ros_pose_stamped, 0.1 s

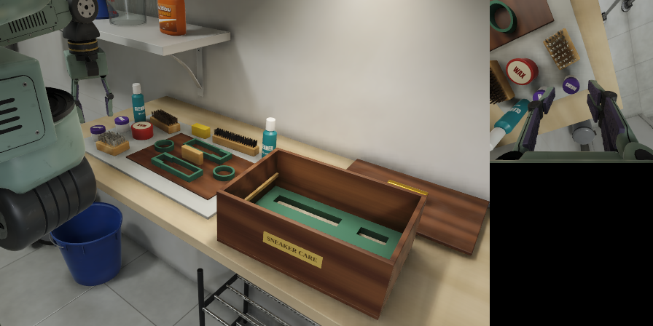R 558 406 87, 0 1 -100, -93 38 0, 57. Base. Camera 72 -437 462, 69 53 -49, 62 -79 3
pose: {position: {x: 0.5585, y: 0.4057, z: 0.0866}, orientation: {x: -0.557, y: 0.831, z: 0.001, w: 0.003}}
gripper: {position: 0.0568}
base: {forward: 0.0000, left: 0.0000, turn_left: 0.000}

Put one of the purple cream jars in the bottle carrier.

pose: {position: {x: 0.5596, y: 0.4076, z: 0.0616}, orientation: {x: -0.557, y: 0.831, z: 0.001, w: 0.003}}
base: {forward: 0.0000, left: -0.0001, turn_left: 0.000}
